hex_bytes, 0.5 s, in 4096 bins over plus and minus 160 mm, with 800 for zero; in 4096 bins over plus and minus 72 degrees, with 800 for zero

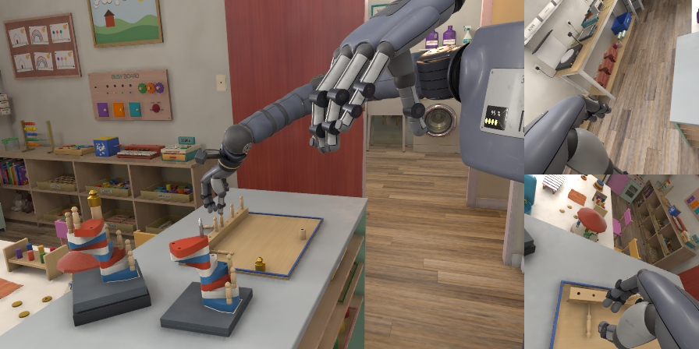R -145 380 1065, 3 100 -2, -68 3 73, 19, tips 15 30 125, 24 64 126, 7 64 125, -10 40 66, -22 40 59. L 109 76 426, 0 100 0, 95 0 32, 96, tips 15 12 123, 21 -106 124, 4 -106 125, -13 -107 122, -28 -104 102. Base. Camera 541, -1 26 96, 100 5 0

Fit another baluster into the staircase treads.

530C749A07C77F8776CC5800800800800800800800800800800800800800800800800800800800800800000800800800800800800800800800800800800800800800800800800
